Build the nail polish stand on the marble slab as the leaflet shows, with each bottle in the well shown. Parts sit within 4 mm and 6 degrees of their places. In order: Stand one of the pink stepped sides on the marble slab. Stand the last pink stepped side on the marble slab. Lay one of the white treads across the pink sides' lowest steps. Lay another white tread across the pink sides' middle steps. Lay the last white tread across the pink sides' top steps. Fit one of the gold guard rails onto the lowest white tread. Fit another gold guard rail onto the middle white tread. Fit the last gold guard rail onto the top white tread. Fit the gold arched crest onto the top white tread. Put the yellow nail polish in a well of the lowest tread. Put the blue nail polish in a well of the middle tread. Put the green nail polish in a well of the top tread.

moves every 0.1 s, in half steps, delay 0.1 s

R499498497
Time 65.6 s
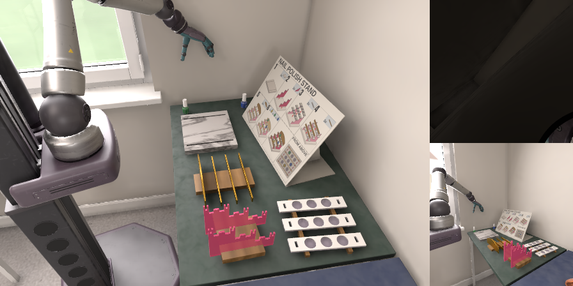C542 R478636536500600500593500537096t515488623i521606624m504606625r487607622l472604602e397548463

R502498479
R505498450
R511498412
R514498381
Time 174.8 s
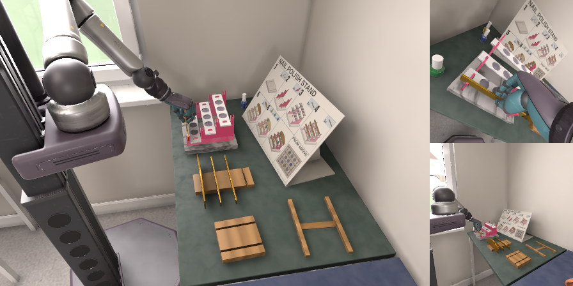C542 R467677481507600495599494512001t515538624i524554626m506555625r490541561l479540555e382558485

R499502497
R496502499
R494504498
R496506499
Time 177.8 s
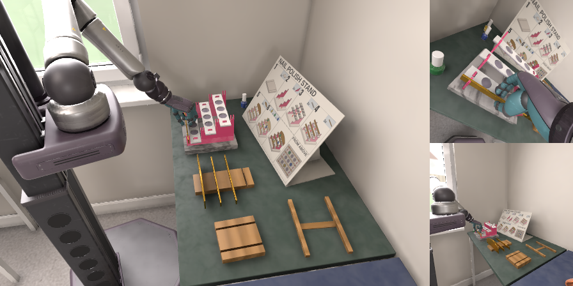C542 R467679481507600495599494512015t515532624i524562625m506562625r490541566l479539560e382560486

R501454496
R508442486
R516432470501500503500
R537436439e561422475
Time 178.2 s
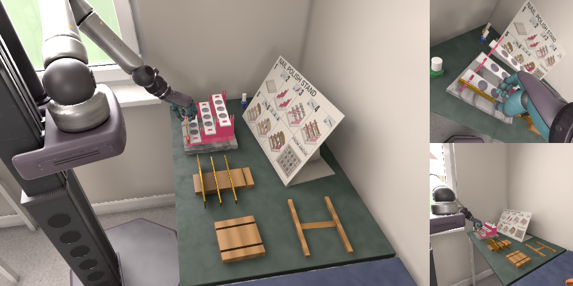C542 R467672480507600495599494512015t515532624i524562625m506562625r490541566l479539560e383552482

R557446411503500503500e602426482
R572466388503498503500e637444491
R578484378503498503500e661462495
R579500374503498503500e676486494
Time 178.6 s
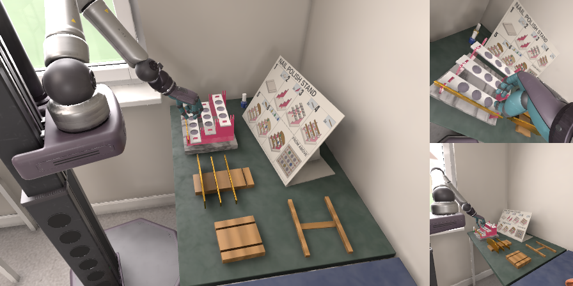C542 R476664467505600496599495513015t515532624i524562625m506562625r490541566l479539560e402542480

R580512372503500503500e682504490
R578522372503500503500e685522482
R578528372503500503500e684536474
R578536374505498504500e682550464
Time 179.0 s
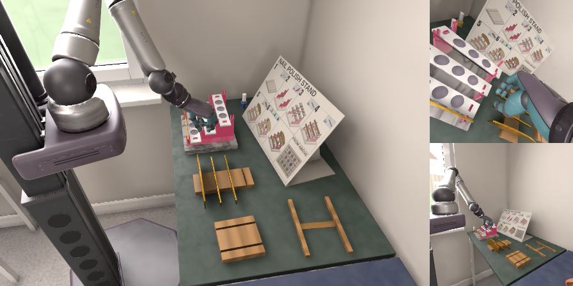C542 R487666450504600497599497513015t515532624i524562625m506562625r490541566l479539560e423542479

R577542375505498504500e675560453
R575552379e664572444
R571558386503500503500e648578440
R555558408e615576448
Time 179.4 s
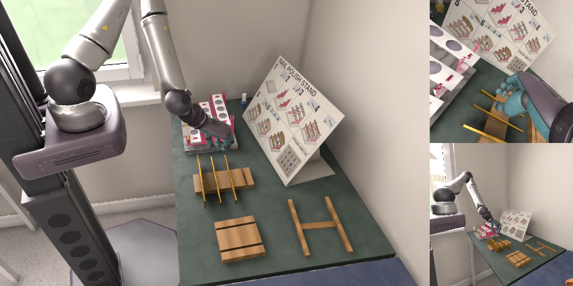C542 R500672431501600499599499514015t515532624i524562625m506562625r490541566l479539560e451551473

R539554434501500503500e583568464
R522540461e549550480
R511524478
hold
